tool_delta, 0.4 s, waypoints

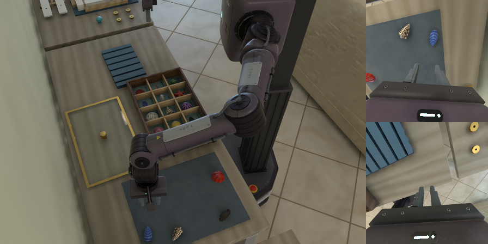R -163 1065 1482, 0 100 0, -10 0 99, 16. L -104 1096 532, 0 100 1, -99 0 -10, 42. Base. Camera 1198, 0 79 62, 100 0 0

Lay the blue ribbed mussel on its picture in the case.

R500500500500501500500 L573517521500501503500 B500500500
